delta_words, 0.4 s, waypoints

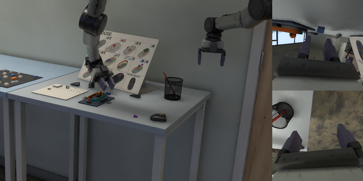R 370 345 1792, 0 100 0, 100 0 -8, 94. L -103 498 1826, 49 54 -69, 82 0 58, 35. Base. Camera 542, 2 27 96, 100 -6 0

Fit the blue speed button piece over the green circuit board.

R right 0 L down 16 away 1 cw 1 B500500500
